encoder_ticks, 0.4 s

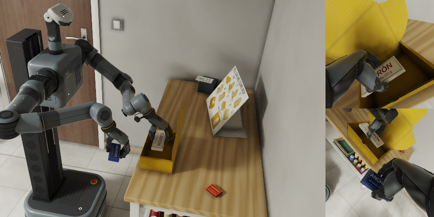R joints -6 90 0 137 73 -66 34, 443 -303 916, -23 -6 -97, 94 24 -23, 43, tips 17 12 124, 26 72 125, 6 72 124, -15 71 121. L joints 58 7 -58 80 19 -87 71, 612 -124 878, 0 0 -100, -100 -1 0, 51, tips 17 -11 123, 26 -79 125, 6 -79 124, -15 -80 121. Torso joints 601. Base. Camera 799 -1410 1870, -12 84 -53, 98 17 6
1985,3071,2044,3607,2878,1294,2436,43,17,12,124,26,72,125,6,72,124,-15,71,121,2713,2132,1383,2954,2263,1060,2858,51,17,-11,123,26,-79,125,6,-79,124,-15,-80,121,601,0,0,2048

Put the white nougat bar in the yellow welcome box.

1982,3070,2047,3607,2878,1295,2435,28,18,31,121,25,62,123,6,65,122,-15,70,121,2676,2102,1339,2875,2227,1145,2884,36,18,-28,122,25,-69,124,6,-74,124,-16,-78,121,601,0,0,2048
